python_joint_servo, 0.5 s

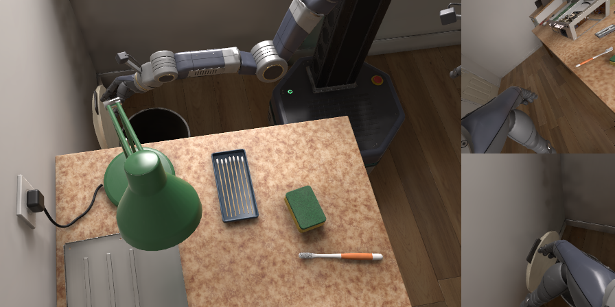R joints 76 35 11 63 -19 -56 108, 143 -830 628, 48 -65 -59, -87 -26 -43, 96, tips 15 -12 123, 22 104 125, 4 106 125, -13 107 122, -28 104 102. L joints 6 111 -68 86 72 -108 78, 468 -30 985, 0 0 -100, -100 -8 0, 96, tips 15 12 123, 21 -106 124, 4 -106 125, -13 -107 122, -28 -104 102. Torso joints 367. Camera 935 -647 1810, -44 11 -89, 17 98 3
right.servo_j([1.321, 0.615, 0.197, 1.100, -0.339, -0.977, 1.878])
right.gripper.move(0.096)
right.move_thumb(0.015, -0.012, 0.123)
right.move_index(0.022, 0.104, 0.125)
right.move_middle(0.004, 0.106, 0.125)
right.move_ring(-0.013, 0.107, 0.122)
right.move_little(-0.028, 0.104, 0.102)
left.servo_j([0.111, 1.939, -1.190, 1.496, 1.253, -1.890, 1.364])
left.gripper.move(0.096)
left.move_thumb(0.015, 0.012, 0.123)
left.move_index(0.021, -0.106, 0.124)
left.move_middle(0.004, -0.106, 0.125)
left.move_ring(-0.013, -0.107, 0.122)
left.move_little(-0.028, -0.104, 0.102)
torso.move(0.367)

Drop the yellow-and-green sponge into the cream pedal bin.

right.servo_j([1.315, 0.505, 0.166, 1.322, -0.213, -0.999, 1.664])
right.gripper.move(0.087)
right.move_thumb(0.015, -0.003, 0.125)
right.move_index(0.021, 0.099, 0.125)
right.move_middle(0.004, 0.098, 0.125)
right.move_ring(-0.012, 0.098, 0.122)
right.move_little(-0.028, 0.098, 0.106)
